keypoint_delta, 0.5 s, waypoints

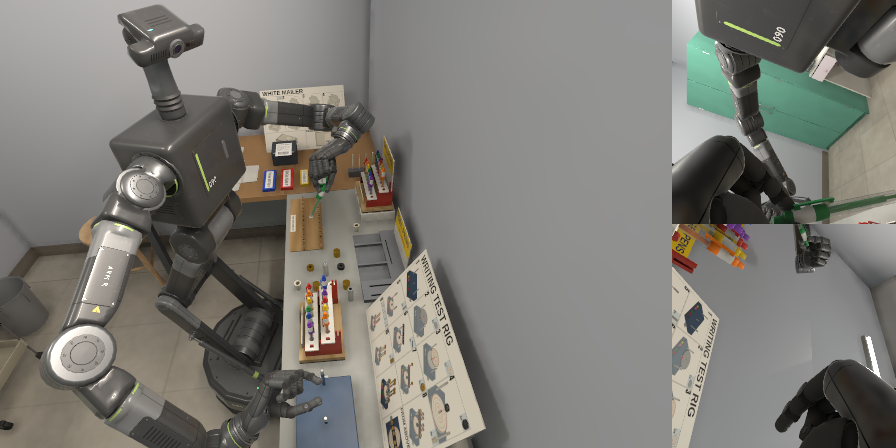R -71 695 286, 99 -16 -4, -3 -42 91, 9, tips 15 30 124, 16 64 125, 6 44 74, -10 41 66, -21 39 60. L -60 575 785, -4 81 -59, 86 32 39, 1, tips 15 -35 124, 16 -58 125, 7 -45 63, -10 -42 56, -22 -42 51. Base. Camera 928, -3 67 74, 100 4 0

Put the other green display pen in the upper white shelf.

R500500500501501495500498503t500500500i499500500m500500500r500500500l500500500 L495530353503461455506473470t502489497i502510496m500500500r500500501l500500500 B500500500
